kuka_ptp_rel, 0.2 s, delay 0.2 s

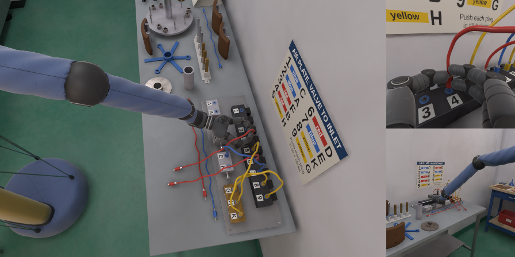R joints 12 78 -73 51 -15 -60 -101, 246 -1307 84, -15 -98 -12, -98 16 -7, 1, tips 0 -15 160, 15 5 161, -15 12 161. Torso joints 900. Base. Camera -252 -1130 1041, 46 7 -88, 13 -99 -1

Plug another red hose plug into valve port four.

PTP_REL {A1 0.16, A2 0.54, A3 0.19, A4 0.72, A5 -0.80, A6 0.28, A7 -0.36}
GRIP(0.0)
SET_thumb({thumb_x 0.0, thumb_y 1.3, thumb_z -0.2})
SET_index({index_x 0.0, index_y -1.1, index_z -0.2})
